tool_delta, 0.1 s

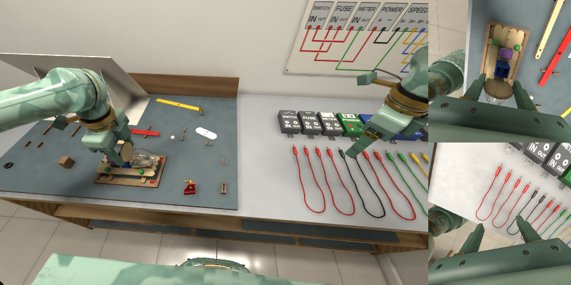R 363 322 249, 1 100 0, 79 0 61, 69. L -262 393 275, -1 100 0, 8 0 100, 59. Base. Camera 514, 0 78 62, 100 0 0

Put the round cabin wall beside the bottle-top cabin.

R500500500 L499501502500500500490 B500500500
